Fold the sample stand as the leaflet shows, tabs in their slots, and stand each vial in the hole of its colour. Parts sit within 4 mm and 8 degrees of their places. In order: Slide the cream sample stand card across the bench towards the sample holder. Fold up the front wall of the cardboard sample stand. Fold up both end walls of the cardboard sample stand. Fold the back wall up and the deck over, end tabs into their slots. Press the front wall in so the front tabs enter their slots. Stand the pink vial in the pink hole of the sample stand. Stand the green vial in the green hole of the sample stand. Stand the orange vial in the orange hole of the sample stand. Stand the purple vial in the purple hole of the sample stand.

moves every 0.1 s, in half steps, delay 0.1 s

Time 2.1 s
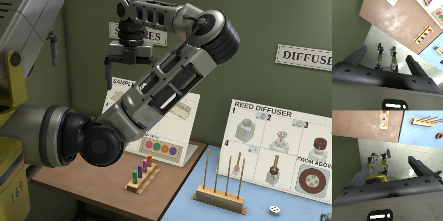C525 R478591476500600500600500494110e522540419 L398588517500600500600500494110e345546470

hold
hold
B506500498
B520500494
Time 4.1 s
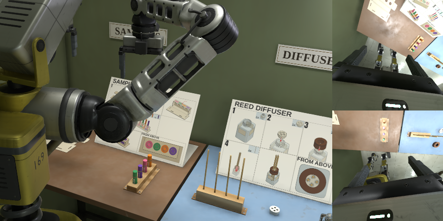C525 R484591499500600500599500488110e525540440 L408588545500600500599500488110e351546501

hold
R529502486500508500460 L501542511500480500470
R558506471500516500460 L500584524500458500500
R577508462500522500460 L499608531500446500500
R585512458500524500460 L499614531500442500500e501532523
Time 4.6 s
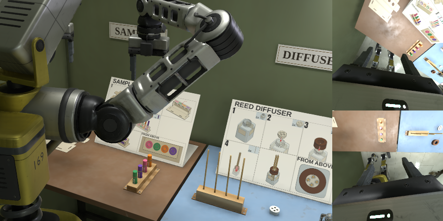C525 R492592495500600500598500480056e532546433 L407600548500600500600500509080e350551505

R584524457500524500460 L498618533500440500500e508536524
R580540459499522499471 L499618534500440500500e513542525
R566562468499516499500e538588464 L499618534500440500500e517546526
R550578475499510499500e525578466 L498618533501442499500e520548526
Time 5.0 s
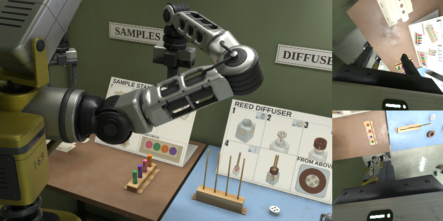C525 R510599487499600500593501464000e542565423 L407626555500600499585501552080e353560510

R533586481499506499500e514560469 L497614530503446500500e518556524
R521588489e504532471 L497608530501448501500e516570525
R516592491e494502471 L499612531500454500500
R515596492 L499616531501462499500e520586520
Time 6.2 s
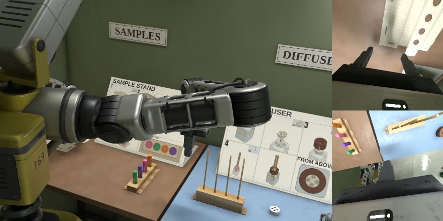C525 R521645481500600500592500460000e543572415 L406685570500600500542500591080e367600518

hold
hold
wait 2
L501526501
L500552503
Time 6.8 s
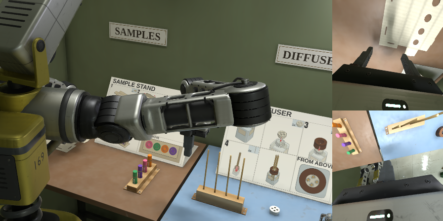C525 R521645481500600500592500460000e543572415 L406686570500600500542500591080e368601517

L501558501
L501546501
R500500500 L501534499
L500522500
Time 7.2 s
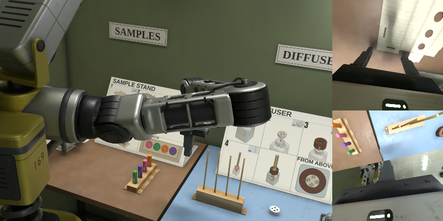C525 R521645481500600500592500460000e543572415 L406697570500600500542500591080e373610515

L499512501
hold
hold
L500504500500500500496
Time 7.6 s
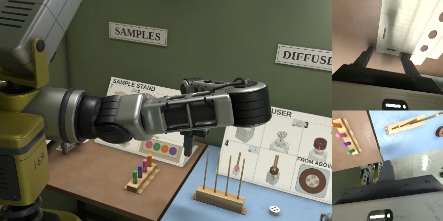C525 R521645481500600500592500460000e543572415 L406699570500600500542500591080e374612515

L500502500
L500502500500500500496
hold
L499502499500500500496
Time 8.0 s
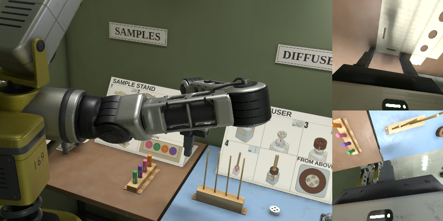C525 R521645481500600500592500460000e543572415 L406699570500600500542500591072e374611515

hold
L499502501500500500496
hold
L500502500500500500496
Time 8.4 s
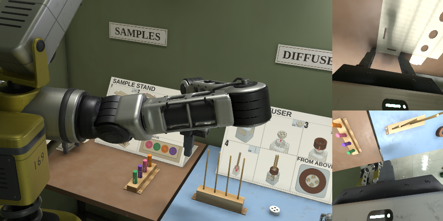C525 R521645481500600500592500460000e543572415 L406699570500600500542500591064e374612515

hold
L500502500500500500496
L500502497
L500502476500496500500
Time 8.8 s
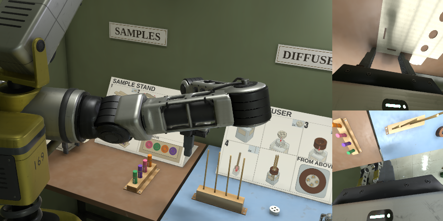C525 R521645481500600500592500460000e543572415 L406699570500600500542500591063e373611515

L499500451500494500500
L499500432500494500500e440462513
L500500422500494500500e444472509
L505500416499492499500e449478503
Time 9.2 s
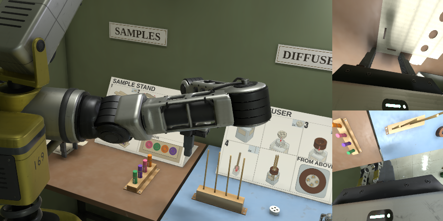C525 R521645481500600500592500460000e543572415 L406698559500600500538500593063e361603517

L509500412499492499500e468482503
L516500416500492500500e483478501
L524500419499494501500e490496499
L538500427497496500500e506508500
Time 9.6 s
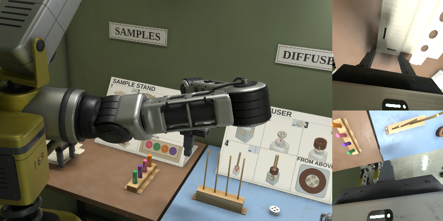C525 R521645481500600500592500460000e543572415 L409698541500600501533499595063e356600517

L555500439
L571500451500502500500
L579500466500504500500
L581500476500504500500
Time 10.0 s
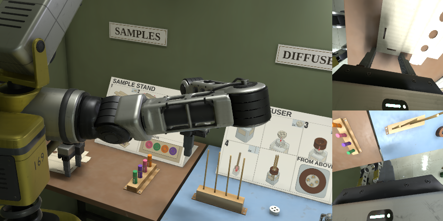C525 R521645481500600500592500460000e543572415 L420698529500600500532500595063e362601518

L583500483500506500500
L586500485500506500500
L586500488500506500500
L584500490500508497500
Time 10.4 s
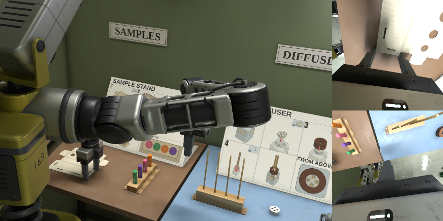C525 R521645481500600500592500460000e543572415 L440698525499600500536500593063e382606514

L572502492501506499500
L553500494501504499500
L527500497
hold
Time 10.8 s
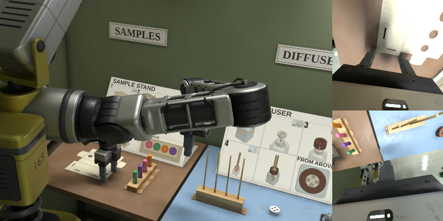C525 R521645481500600500592500460000e543572415 L454698523500600500540500592063e392610510

hold
hold
L499500501500500500527
hold
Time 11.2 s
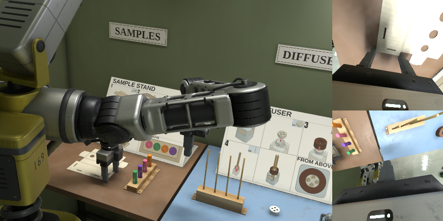C525 R521645481500600500592500460000e543572415 L454699523500600500540500592063e392610510

hold
hold
hold
hold
R475514534502500504500 L500490500
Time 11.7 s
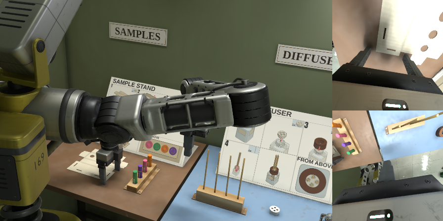C525 R521645481500600500592500460000e543572415 L454699523500600500540500592090e392610510

R450530568503500508500 L500480500
R438538584505500510500 L497476503
R434538586505500510500e501660592 L495472506498500496500
R431538586506500511500e477638598 L486476509495500490500
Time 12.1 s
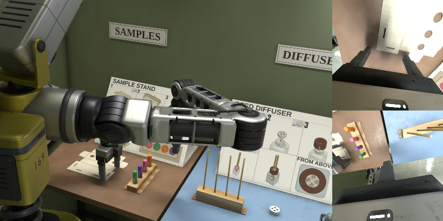C525 R508652498493600503592508461000e547602433 L454693524502600500540500592090e389606512

R430538590506500511500e463610596 L477484517492500485500
R430538590505500510500e456586592 L473492521492500482500
R430538590506500511500 L473496521490500481500
R430538590506500511500 L471500520490500481500
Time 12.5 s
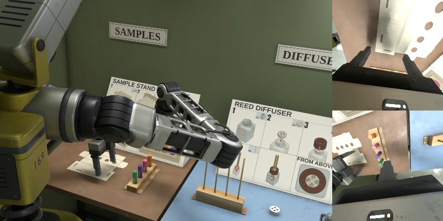C525 R493661517484599506590517461000e537622453 L448691528514599494540500592090e377605515

R430538590506500511500 L472500523490500481500
R431538592506500511500 L472498523490500481500
R433538590508500512500 L473498521493500481500
R433538590508500512500 L471498520493500481500
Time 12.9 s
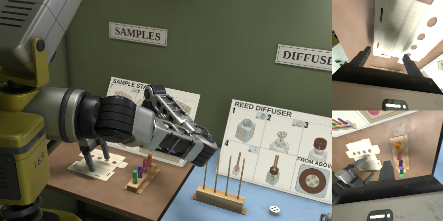C525 R478669537476597510589526461000e523631469 L442691533529595488540500592090e365609516

R431538592506500511500 L471498520490500481500
R431538592506500511500 L474500520491500484500
R433538590508500512500 L477500520492500485500
R434542589508500512500 L480498517494500486500
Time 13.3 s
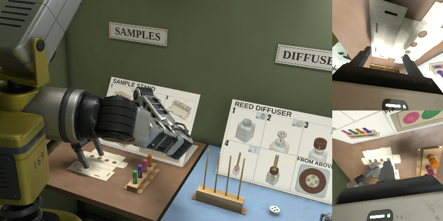C525 R462677556468594513586535463000e506633483 L436690537541589482540500592090e355613515

R438546584508500509500 L481498512495500488500
R459552558506500505500 L485498511497500489500
R483556528504502504500 L489500509497500492500
R499540510 L495500506
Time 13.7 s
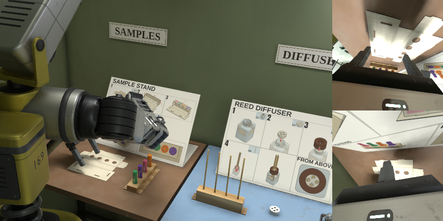C525 R452688569463592515584540464000e491632491 L433690540548585479540500592090e351616513

hold
hold
hold
hold
L501500499e506480508
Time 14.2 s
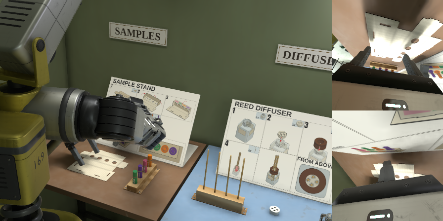C525 R453690569463591516584541464000e491632491 L432690540549585479540500592090e351616513

Le512462513
Le516456515
Le516458512
Le522460512
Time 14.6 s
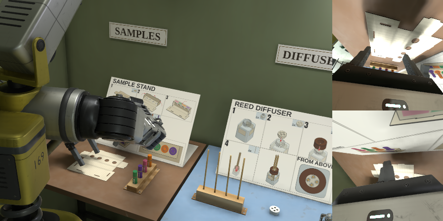C525 R453690569463591516584541464000e491633491 L433690540549585479540500592090e354607516

Le520460507
Le522464506
Le523468504
Le524468503
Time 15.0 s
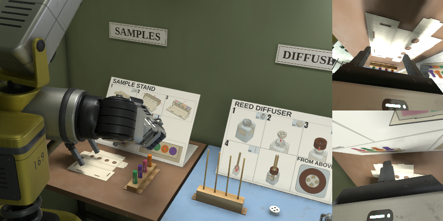C525 R453690569463591516584541464000e491632491 L432690540549585479540500592090e359600518

Le527472503
hold
hold
hold
